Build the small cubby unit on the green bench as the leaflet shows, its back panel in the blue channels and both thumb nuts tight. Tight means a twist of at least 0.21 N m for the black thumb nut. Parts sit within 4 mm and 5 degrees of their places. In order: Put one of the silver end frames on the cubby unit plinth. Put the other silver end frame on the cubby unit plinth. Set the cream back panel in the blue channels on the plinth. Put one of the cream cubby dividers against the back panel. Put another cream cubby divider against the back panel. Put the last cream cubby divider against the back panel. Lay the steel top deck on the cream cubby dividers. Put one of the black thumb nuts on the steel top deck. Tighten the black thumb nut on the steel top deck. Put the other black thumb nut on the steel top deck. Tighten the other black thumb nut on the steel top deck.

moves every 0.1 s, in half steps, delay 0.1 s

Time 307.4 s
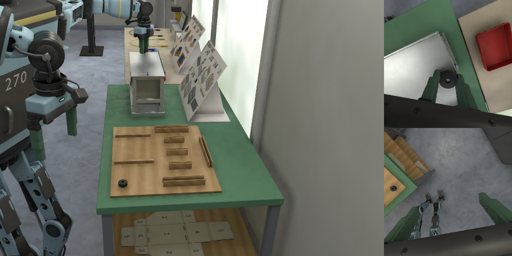C527 R432614446501600500469500405110e359538429 L449645738498600499555502583028e386584697

L500500500500616500500
L500500500500616500500
L500500500500616500500e498508500
L502500500500616500500
L502500500500616500500
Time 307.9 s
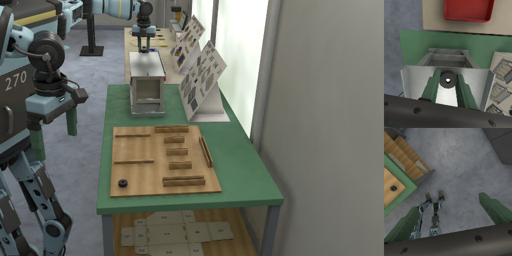C527 R432614446501600500469500405110e359538429 L449645738498600499599502488028e386584697

L502500500500616498500
L502500500500616500500
L502500500500616500500
L502500500500616500500e498506500
L502500500500616500500
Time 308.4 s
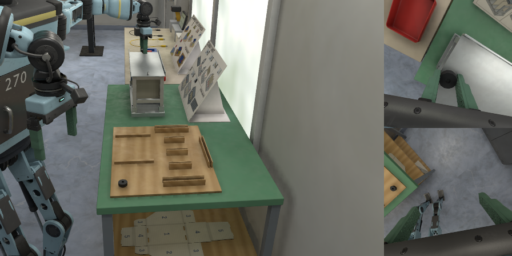C527 R432613446501600500469500405110e359538429 L449645738498600499534500406028e386584697

L502500498500616500500
L502500498500618500500
L502500500498618500500
L502500500498616500500e502506500
L502500498500616500500
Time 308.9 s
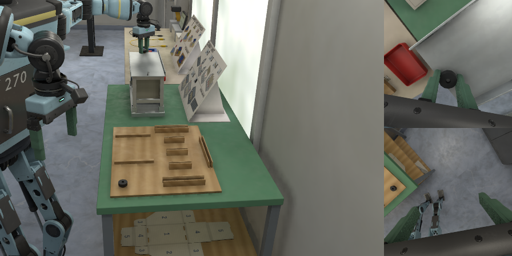C527 R432614446501600500469500405110e359538429 L449645738498600499430498429028e386585697

L500500498500616500500
L500500498500616500500
L500500498500616500500
L500500500500616500500e502506500
L500500500498610500500
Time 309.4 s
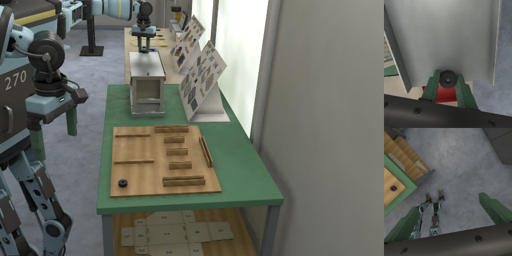C527 R432614446501600500469500405110e359538429 L449645738498600499405498530028e385585697

L500500500498568500500
L500500500500522500500
hold
L500500498500500500500
hold
